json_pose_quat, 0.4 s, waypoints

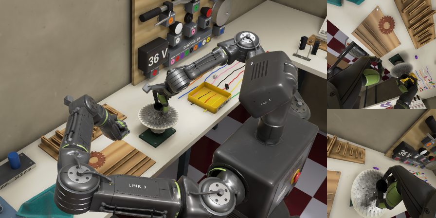R 493 -137 137, 1 1 -100, 87 -50 0, 22, tips 13 22 106, 17 72 107, 6 45 62, -10 43 56, -22 42 51. L 467 67 224, -3 -98 -20, 11 -21 97, 0, tips 32 -78 94, 29 -110 121, 5 -40 64, -10 -37 59, -22 -37 55. Base. Camera -210 768 1067, 47 -62 -63, -77 -64 5
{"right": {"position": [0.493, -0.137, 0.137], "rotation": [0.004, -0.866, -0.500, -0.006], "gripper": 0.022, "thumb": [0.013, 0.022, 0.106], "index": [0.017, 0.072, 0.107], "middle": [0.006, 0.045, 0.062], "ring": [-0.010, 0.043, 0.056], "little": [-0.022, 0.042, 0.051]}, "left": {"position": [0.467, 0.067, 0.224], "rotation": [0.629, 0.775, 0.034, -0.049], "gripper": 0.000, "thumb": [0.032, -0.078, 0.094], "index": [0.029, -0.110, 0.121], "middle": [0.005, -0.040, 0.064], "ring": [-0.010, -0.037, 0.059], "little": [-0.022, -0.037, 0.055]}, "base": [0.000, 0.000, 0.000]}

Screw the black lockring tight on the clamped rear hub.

{"right": {"position": [0.491, -0.138, 0.135], "rotation": [0.005, -0.931, -0.364, -0.004], "gripper": 0.007, "thumb": [0.018, 0.041, 0.100], "index": [0.020, 0.053, 0.099], "little": [-0.021, 0.041, 0.052]}, "left": {"position": [0.467, 0.066, 0.225], "rotation": [0.629, 0.775, 0.037, -0.046], "index": [0.029, -0.109, 0.122], "ring": [-0.010, -0.038, 0.059]}, "base": [0.000, 0.000, -0.001]}
